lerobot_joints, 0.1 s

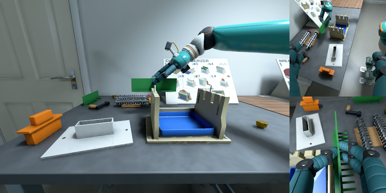R joints 78 51 -47 75 115 -68 37, 586 -72 147, 6 77 -64, 100 -8 0, 0, tips 0 -6 144, 12 7 146, -12 7 146. L joints 46 70 33 105 -55 104 -116, 357 308 373, 25 -81 -53, -97 -22 -13, 126, tips 0 75 145, 12 -74 147, -12 -74 147. Torso joints 466. Base. Head -4 15. Camera 201 -6 185, 97 -6 -25, -6 -100 0
{"right_j1.pos": 78.4, "right_j2.pos": 50.7, "right_j3.pos": -47.3, "right_j4.pos": 74.8, "right_j5.pos": 115.0, "right_j6.pos": -68.3, "right_j7.pos": 37.4, "right_grip.pos": 0, "right_thumb_x.pos": 0.0, "right_thumb_y.pos": -5.8, "right_thumb_z.pos": 144.3, "right_index_x.pos": 11.5, "right_index_y.pos": 7.4, "right_index_z.pos": 145.7, "right_middle_x.pos": -11.5, "right_middle_y.pos": 7.2, "right_middle_z.pos": 146.0, "left_j1.pos": 45.6, "left_j2.pos": 69.8, "left_j3.pos": 32.6, "left_j4.pos": 105.4, "left_j5.pos": -54.7, "left_j6.pos": 103.8, "left_j7.pos": -115.9, "left_grip.pos": 100, "left_thumb_x.pos": 0.0, "left_thumb_y.pos": 75.1, "left_thumb_z.pos": 145.4, "left_index_x.pos": 11.5, "left_index_y.pos": -74.1, "left_index_z.pos": 146.5, "left_middle_x.pos": -11.5, "left_middle_y.pos": -74.1, "left_middle_z.pos": 146.5, "t1.pos": 466.4, "forward.pos": 0.0, "left.pos": 0.0, "turn_left.pos": 0.0, "pan.pos": -3.5, "tilt.pos": 14.6}

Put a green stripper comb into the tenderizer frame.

{"right_j1.pos": 79.1, "right_j2.pos": 55.8, "right_j3.pos": -45.4, "right_j4.pos": 82.2, "right_j5.pos": 116.2, "right_j6.pos": -68.9, "right_j7.pos": 42.8, "right_grip.pos": 0, "right_thumb_x.pos": 0.0, "right_thumb_y.pos": 27.0, "right_thumb_z.pos": 119.5, "right_index_x.pos": 11.5, "right_index_y.pos": -19.8, "right_index_z.pos": 129.4, "right_middle_x.pos": -11.5, "right_middle_y.pos": -21.1, "right_middle_z.pos": 128.8, "left_j1.pos": 45.5, "left_j2.pos": 69.7, "left_j3.pos": 32.5, "left_j4.pos": 105.5, "left_j5.pos": -54.8, "left_j6.pos": 103.8, "left_j7.pos": -115.9, "left_grip.pos": 100, "left_thumb_x.pos": 0.0, "left_thumb_y.pos": 75.2, "left_thumb_z.pos": 145.4, "left_index_x.pos": 11.5, "left_index_y.pos": -74.1, "left_index_z.pos": 146.5, "left_middle_x.pos": -11.5, "left_middle_y.pos": -74.1, "left_middle_z.pos": 146.5, "t1.pos": 467.1, "forward.pos": 0.0, "left.pos": 0.0, "turn_left.pos": 0.0, "pan.pos": -3.5, "tilt.pos": 14.6}
